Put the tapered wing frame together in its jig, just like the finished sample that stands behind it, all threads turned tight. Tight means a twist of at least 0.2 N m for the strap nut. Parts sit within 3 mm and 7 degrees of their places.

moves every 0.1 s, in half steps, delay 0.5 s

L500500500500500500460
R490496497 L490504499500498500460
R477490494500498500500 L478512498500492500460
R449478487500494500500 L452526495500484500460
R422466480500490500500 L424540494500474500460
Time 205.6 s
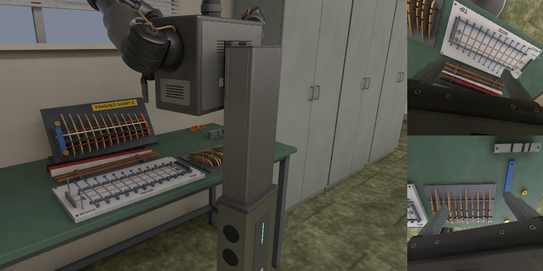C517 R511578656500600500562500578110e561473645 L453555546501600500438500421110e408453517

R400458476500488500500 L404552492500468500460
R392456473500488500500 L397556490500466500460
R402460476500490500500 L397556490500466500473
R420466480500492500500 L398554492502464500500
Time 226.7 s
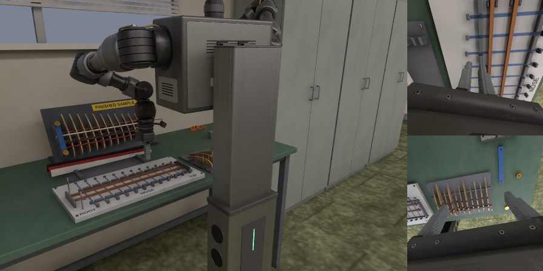C517 R526564652500600500575500566110e574460629 L439623563500600500538500408014e389524544

R500498498 B500500414
L500498500500502500500 B500500414
B500500414
B500500412
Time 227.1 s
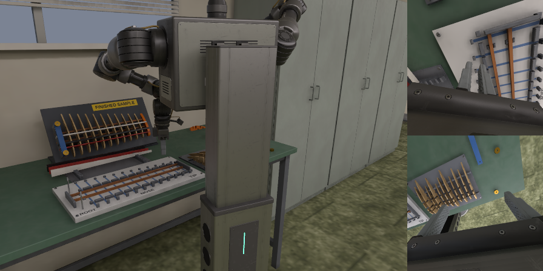C517 R560564645500600500588500548110e602460613 L455623578500600500517500401014e403524571

L500500498 B500500412
R500500498500502500500 B500500414
B500500414
B500500416
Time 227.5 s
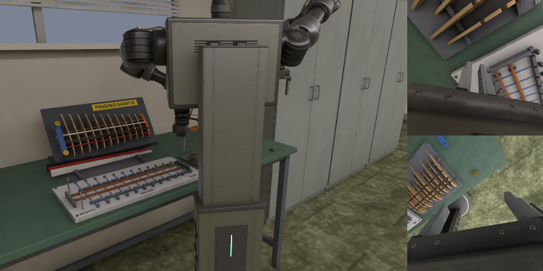C517 R596564629500600500597500525110e628460587 L477623590500600500491500400014e425524596

B500500418
R498498500 B500500420
B500500425
B500500427
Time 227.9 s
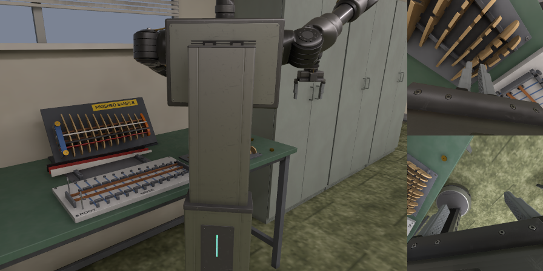C517 R627564604500600500600500499110e648460555 L503623596500600500466500406014e454524615

B500500431
B500500435
R500500502 L498500500 B500500441
B500500446
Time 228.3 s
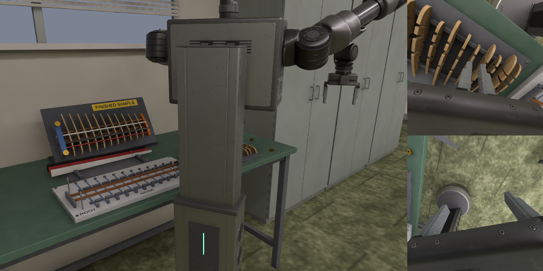C517 R650564573500600500597500474110e658460521 L527623596500600500444500417014e484524626

B500500450
B500500455
B500500462
R498498502 L498500502500498500500 B500500468
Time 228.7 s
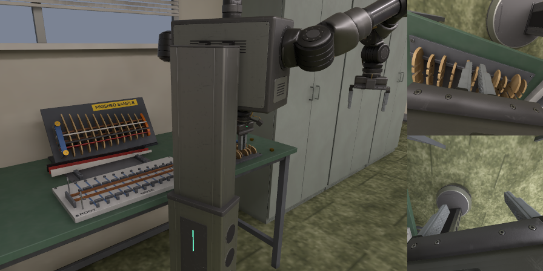C517 R663564543500600500589500455110e660460490 L548622591500600500428500431014e512524630

B500500474
R498500504498498500500 B500500479
B500500486
R500500502 B500500493
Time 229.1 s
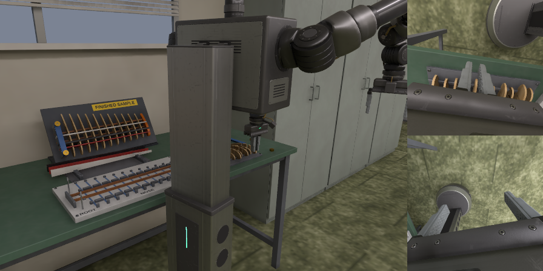C517 R669564520500600500581500442110e658460469 L561623585500600500418500442014e532524629

B502500498
B509500500
B519500500
R504502504 B530500500
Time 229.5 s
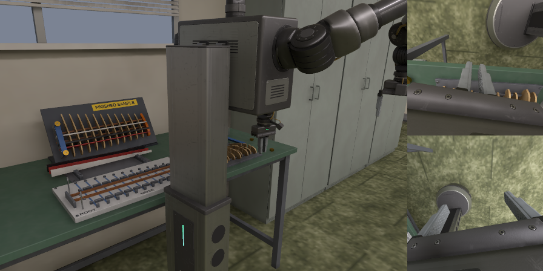C517 R670564508500600500576500436110e655460457 L568623581500600500414500448014e543524627

B539500500
B547500500
B554500499
B560500499
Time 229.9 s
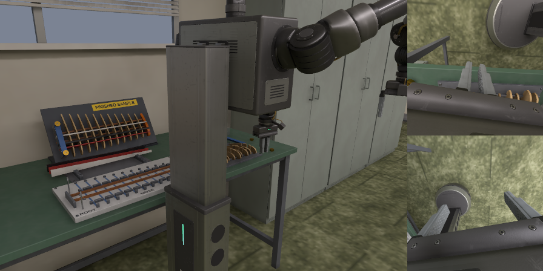C517 R671564506500600500576500435110e656460457 L570622581500600500414500449014e545524627

B565500499
B568500499
B569500499
B568500499
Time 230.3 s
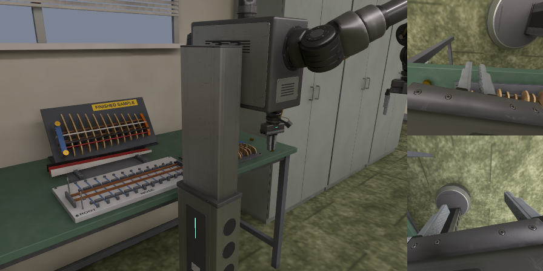C517 R683564517500600500576500435110e667460467 L582623591500600500414500450014e557524638

B566500499
B563500499
B557500499
B549500499
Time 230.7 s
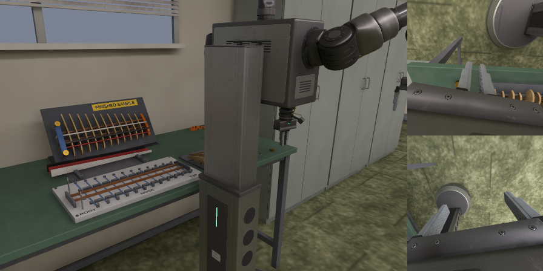C517 R702564534500600500576500435110e687460485 L602622609500600500414500450014e577524655

L496498498 B542500499
B533500499
B524500500
B513500500
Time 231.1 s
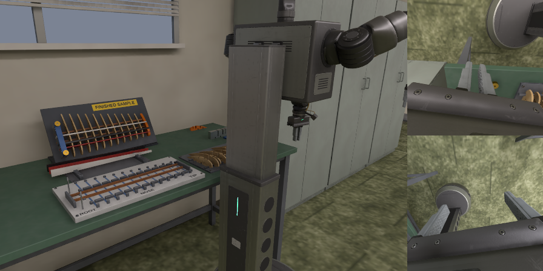C517 R724564553500600499576500434110e708460503 L624623628500600500413500450014e599524674

B505500501
B500500506
B499500514
B499500522
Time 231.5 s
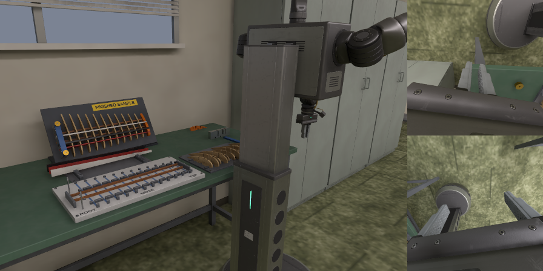C517 R738565565500600499575500434110e722460515 L638623640500600500413499450014e613524686

R499500506 B500500530
R501500506500500500500 B500500537
R500500504 L498500504 B500500544
B500500551
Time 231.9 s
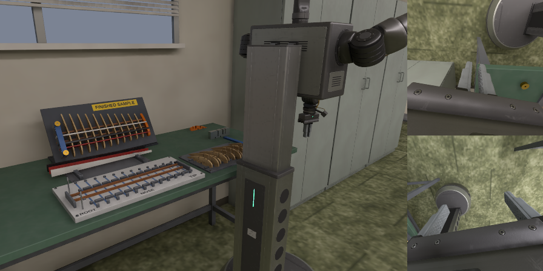C517 R741564567500600499575500434110e724460518 L640623642500600500413500450014e615524689

R496498500 B500500556
B500500562
B500500567
R500500504 B500500572
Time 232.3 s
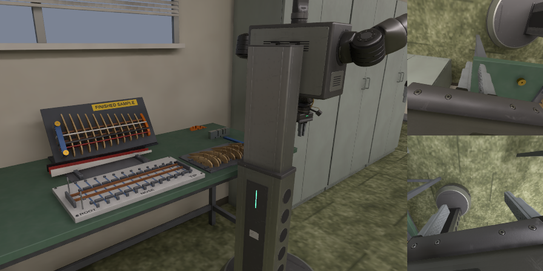C517 R739564581500600500581500441110e727460529 L633623646500600500418500443014e604524691

B500500575
B500500579
B500500582
B500500583
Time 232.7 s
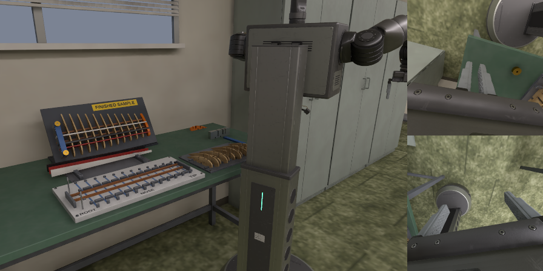C517 R733564605500600500589500455110e730460553 L617622653500600500428500430014e582524692

B500500586
B500500587
L498500500 B500500586
B500500585
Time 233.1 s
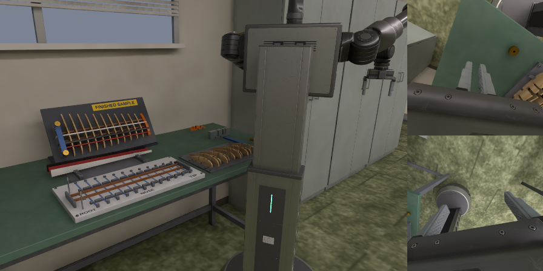C517 R719564638500600500597500476110e727460586 L595622658500600500446500416014e552524688

R498498498 B500500583
B500500581
B500500578
B500500575
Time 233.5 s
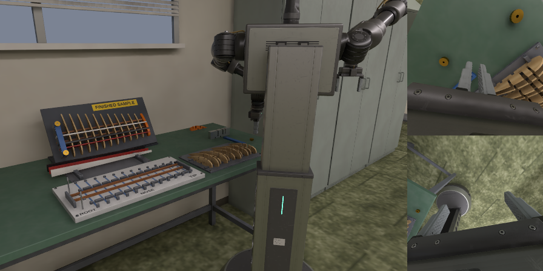C517 R695564669500600500600500501110e716460621 L570622658500600500468500405014e521524676

B500500569
B500500566
B500500560
R502500498 B500500555
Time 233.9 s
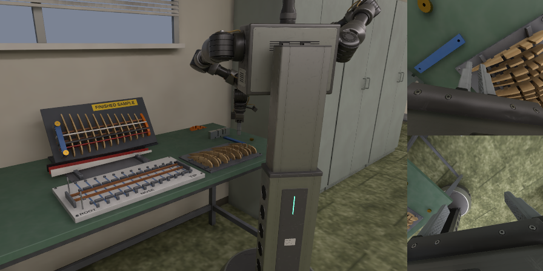C517 R664564693500600500597500525110e696460651 L546623651500600500492500400014e493524657

L502500500 B500500548
B500500541
B500500534
R504500500 B500500526
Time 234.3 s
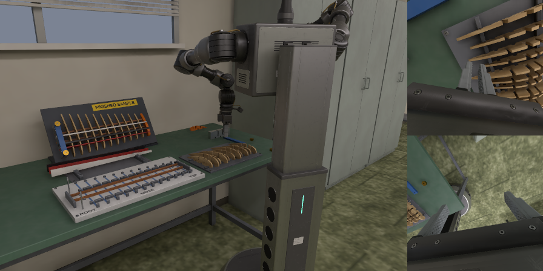C517 R634564706500600500589500545110e675460673 L527623641500600500513500401014e475524636

L502498500 B500500519
B500500511
R502500498
L502500500
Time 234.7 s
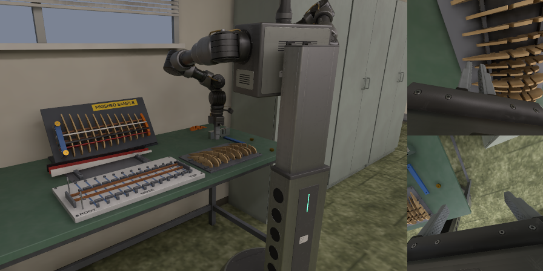C517 R612564712500600500582500558110e657460685 L516623632500600500528500404014e465524619

R502500500
hold
hold
hold
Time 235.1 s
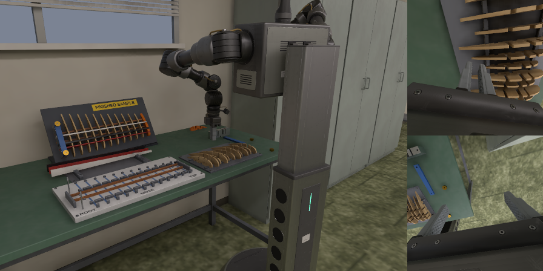C517 R603564713500600500578500562110e649460689 L511622628500600500533500406014e461524612

L498500496500494500506
L499500490500486500500
L498500482500476500500
L496500476500466500500
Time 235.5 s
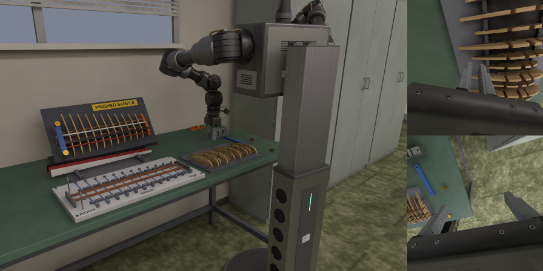C517 R603564713500600500578500562110e649460689 L512622628500600500534500406014e461524612

L495500471500460500500
L495500471500458500500
L495498471500460500500
L497498472500460500500
L497500472500458500500
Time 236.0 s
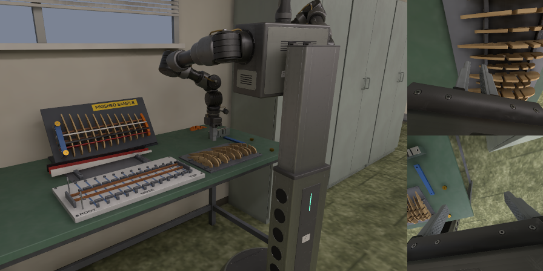C517 R603564713500600500578500562110e650460689 L511622626500600500542500409020e460524611

L497500472500458500500
L495500469500458500500
L495500469500460500500
L495500471500460500500
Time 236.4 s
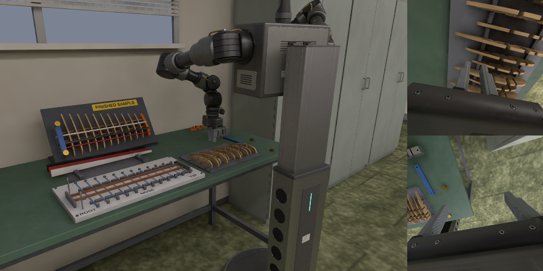C517 R603564713500600500578500562110e650460689 L510622621500600500565500424020e458526608

L495500471500458500500
L497500472500458500500
L497500470500458500500e495500493
L495500469500458500500e495498493
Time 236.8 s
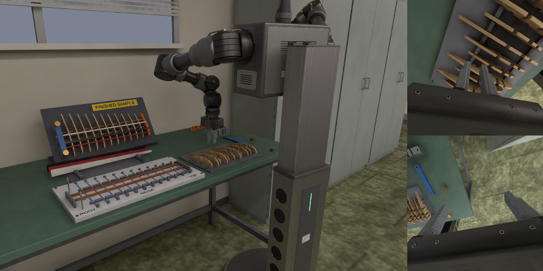C517 R603564713500600500578500562110e650460689 L510622615500600500584500446020e455528605

L495498471500458500500e493504489
L495500471500460500500
L495500471500460500500
L495500469500458500500
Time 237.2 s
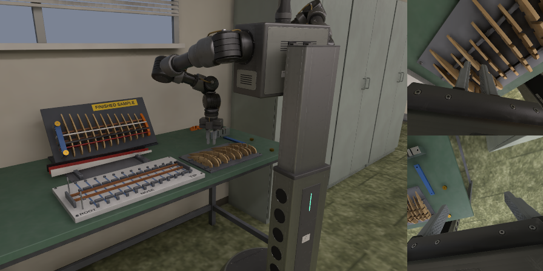C517 R603564713500600500578500562110e649460689 L509622609501600500596499472020e453530602

L497500470500458500500
L497500472500458500500
L495500471500458500500
L495500471500460500500
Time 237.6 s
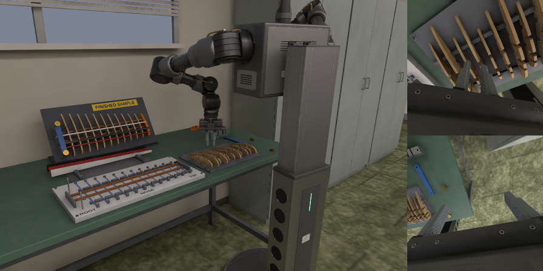C517 R603564713500600500578500562110e649460689 L508622603501600500600499501020e451531600

L495500471500462500500
L496500476500466500500
L498500480500470500500
L497500486500478500500
